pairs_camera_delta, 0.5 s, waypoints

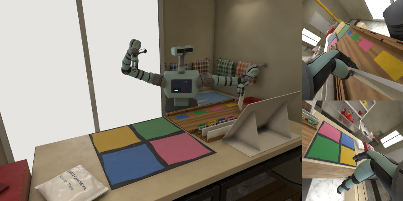R -114 -230 1515, 5 95 31, -15 31 -94, 81, tips 13 -10 103, 18 89 104, 3 90 105. L 699 -43 1591, 5 95 31, 89 -18 41, 0, tips -2 -38 100, 17 -36 101, 4 -51 107. Base. Camera 589, -5 -95 -31

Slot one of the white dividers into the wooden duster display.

R: position x=+0 y=+0 z=+0 | L: position x=-69 y=+14 z=-32 rotation rx=-0.2 ry=+0.8 rz=+0.5 thumb thumb_x=+18 thumb_y=-28 thumb_z=-16 index index_x=-1 index_y=+11 index_z=-7 middle middle_x=+0 middle_y=+17 middle_z=-9 | base forward=+0 left=+0 turn_left=+0.0
